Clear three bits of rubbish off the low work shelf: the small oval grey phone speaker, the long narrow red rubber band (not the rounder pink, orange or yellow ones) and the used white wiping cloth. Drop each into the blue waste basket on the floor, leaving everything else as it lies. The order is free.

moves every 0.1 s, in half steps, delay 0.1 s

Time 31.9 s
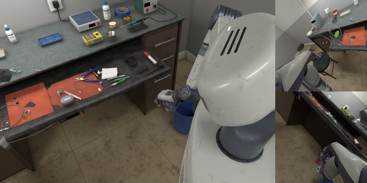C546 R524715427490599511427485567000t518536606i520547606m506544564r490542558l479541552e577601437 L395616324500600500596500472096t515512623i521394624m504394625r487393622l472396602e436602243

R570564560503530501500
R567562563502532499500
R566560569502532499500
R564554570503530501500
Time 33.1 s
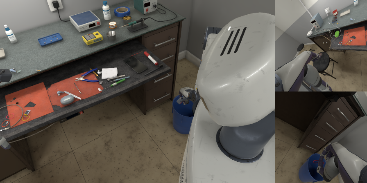C546 R558744465497598518474482595000t518536606i520547606m506544564r490542558l479541552e574621438 L395616324500600500596500472096t515512623i521394624m504394625r487393622l472396602e436602243

R526518543503516501500e522520490
R533520548500516500500e524522489
R532522553500518500500e519526489
R534526566503522501500
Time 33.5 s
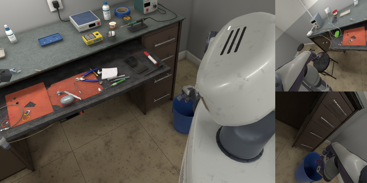C546 R564749475499598519485481597000t518536606i520547606m506544564r490542558l479541552e578627436 L395616324500600500596500472096t515512623i521394624m504394625r487393622l472396602e436602243

R545534578503526501500
R547536586503528501500
R546536587503528501500e516570471
R541532578503526501500e516576464
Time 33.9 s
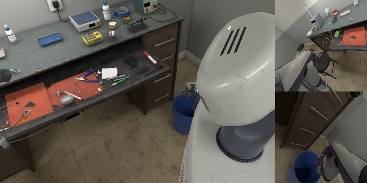C546 R573755489501598520501480598000t518536606i520547606m506544564r490542558l479541552e579635433 L395616324500600500596500472096t515512623i521394624m504394625r487393622l472396602e436602243

R541528566502522499500e506576462
R530522550502516499500e494566469
R519516535500512500500e488554475
R511508519e490532485
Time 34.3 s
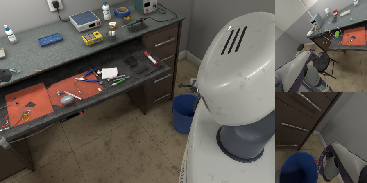C546 R581762504504598520518480596000t518536606i520547606m506544564r490542558l479541552e580653425 L395616324500600500596500472096t515512623i521394624m504394625r487393622l472396602e436602243

R502502508503502501500e494512494
Re500502500
hold
hold
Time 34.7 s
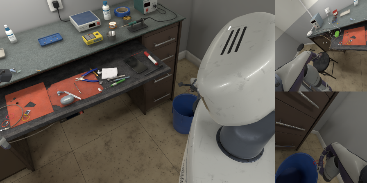C546 R582762506504598521520479596000t518536606i520547606m506544564r490542558l479541552e579654424 L395616324500600500596500472096t515512623i521394624m504394625r487393622l472396602e436602243

hold
hold
R500506500 L500506500
R500518500e499518498 L500518500e500518500
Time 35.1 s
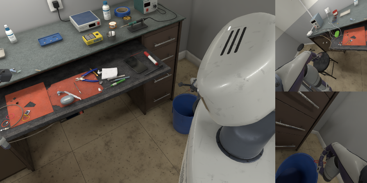C546 R582762506504598521520479596000t518536606i520547606m506544564r490542558l479541552e579655424 L395616324500600500596500472096t515512623i521394624m504394625r487393622l472396602e436603243

R499534498e501530502 L500532500e500534500
R500544500e501544502 L500546500e500544500
R501554502e493558492 L500554500e499548498
R500552500e493558492 L500552500e499550498
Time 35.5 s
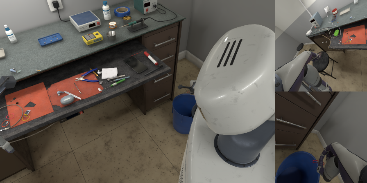C546 R582770506504598521520479596000t518536606i520547606m506544564r490542558l479541552e579664423 L395624324500600500596500472096t515512623i521394624m504394625r487393622l472396602e436611243

R500548500e497550495 L500548500e500546500
R501542502e501542502 L500542500e500542500
R500546500e500544500 L500544500e500544500
R500544500e501544502 L500544500e500546500
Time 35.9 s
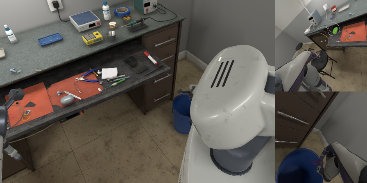C546 R582779506504598521520479596000t518536606i520547606m506544564r490542558l479541552e578672423 L395632324500600500596500472096t515512623i521394624m504394625r487393622l472396602e436618243

R500544500e500544500 L500544500e500544500
R500544500e500544500 L500544500e500544500
R499544498e500542500 L500542500e500544500
R500544500e500544500 L500544500e500544500
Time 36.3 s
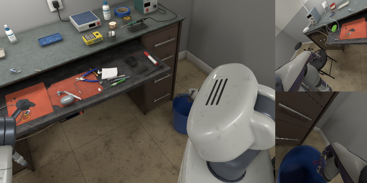C546 R582790506504598521520479596000t518536606i520547606m506544564r490542558l479541552e578684423 L395643324500600500596500472096t515512623i521394624m504394625r487393622l472396602e436630243

R501540502e503540501 L500542500e500542500
R500534500e508528507 L500534500e501538502
R500520500e509512511 L500520500e500526504
Re503504505
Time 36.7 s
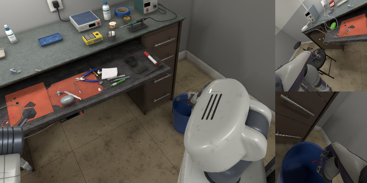C546 R582797506504598521520479596000t518536606i520547606m506544564r490542558l479541552e579690424 L395651324500600500596500472096t515512623i521394624m504394625r487393622l472396602e436638243

L500500500
hold
hold
hold
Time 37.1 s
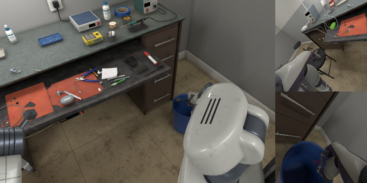C546 R582798506504598521520479596000t518536606i520547606m506544564r490542558l479541552e579690424 L395651324500600500596500472096t515512623i521394624m504394625r487393622l472396602e436638243

hold
hold
hold
hold
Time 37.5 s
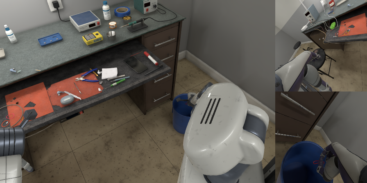C546 R582798506504598521520479596000t518536606i520547606m506544564r490542558l479541552e579690424 L395651324500600500596500472096t515512623i521394624m504394625r487393622l472396602e436638243

hold
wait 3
Rr499501499
Rt500499504i499504506m500499505r499500501
Rt500486514i497523518m499498523r500495512l502497506
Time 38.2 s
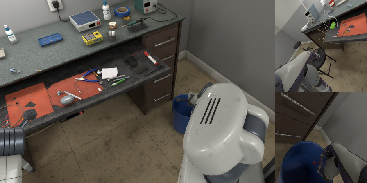C546 R582798506504598521520479596000t518536606i520547606m506544564r490542557l479541552e579690424 L395651324500600500596500472096t515512623i521394624m504394625r487393622l472396602e436638243

Rt497467519i499546520m498521551r499506547l503495527
Rt498459514i501548512m498556555r497540563l499516551
Rt499468505i501533501r496562551l492553548
Rt500483499i502515498r499557521l490564526
